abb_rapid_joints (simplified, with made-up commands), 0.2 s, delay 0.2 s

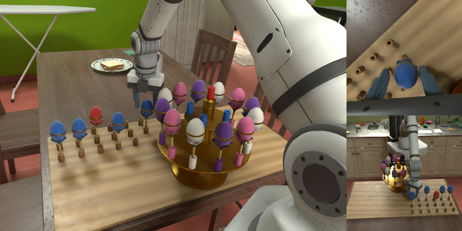R joints 22 50 87 -6 38 42, 640 -245 125, 6 -9 -99, -86 -50 -1, 52. Torso joints 542. Base. Camera 77 297 535, 55 -68 -49, -75 -66 7
MoveAbsJ [21.7,49.8,87.1,-5.6,38.3,42.3], v10, fine, tool0;
g_MoveTo 51.8;
Set_torso [542.4];
Set_base [0.0,0.0,0.0];

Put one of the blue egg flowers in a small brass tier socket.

MoveAbsJ [21.7,50.8,87.1,-5.7,37.2,42.5], v20, fine, tool0;
Set_base [0.1,0.0,0.0];
